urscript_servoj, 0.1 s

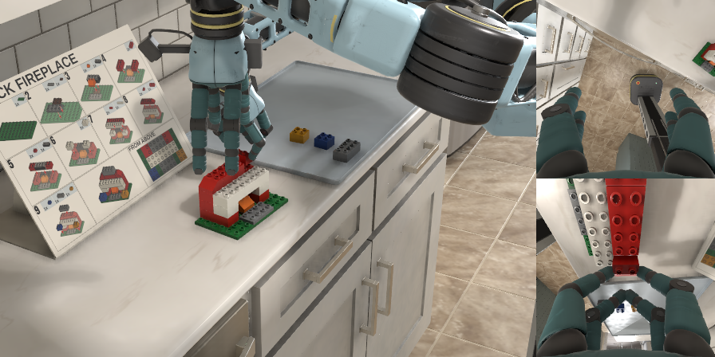R joints 70 34 -85 86 -110 99 -98, 479 -201 1017, -13 -26 -96, 87 -49 2, 25, tips 19 -20 130, 19 21 130, -19 4 130, -19 -5 130. L joints 124 61 -108 103 108 -99 130, 452 291 1274, 0 0 -100, 0 -100 0, 112, tips 19 66 131, 19 -66 131, -19 -66 131, -19 66 131. Torso joints 873. Base. Camera 315 1206 1726, 8 -87 -48, -100 -8 -1
servoj([1.2155, 0.5903, -1.4880, 1.4967, -1.9182, 1.7228, -1.7155]) # right
rq_move(198) # right
set_thumb([0.019, -0.020, 0.130]) # right
set_index([0.019, 0.021, 0.130]) # right
set_middle([-0.019, 0.004, 0.130]) # right
set_ring([-0.019, -0.005, 0.130]) # right
servoj([2.1685, 1.0702, -1.8825, 1.7942, 1.8914, -1.7212, 2.2767]) # left
rq_move(0) # left
set_thumb([0.019, 0.066, 0.131]) # left
set_index([0.019, -0.066, 0.131]) # left
set_middle([-0.019, -0.066, 0.131]) # left
set_ring([-0.019, 0.066, 0.131]) # left
set_torso([0.873])
set_base([0.000, 0.000, 0.0000])

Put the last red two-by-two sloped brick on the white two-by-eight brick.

servoj([1.2081, 0.5864, -1.4930, 1.4879, -1.9248, 1.7106, -1.7176]) # right
rq_move(232) # right
set_thumb([0.019, 0.004, 0.119]) # right
set_index([0.019, -0.017, 0.109]) # right
set_middle([-0.019, -0.031, 0.103]) # right
set_ring([-0.019, 0.031, 0.103]) # right
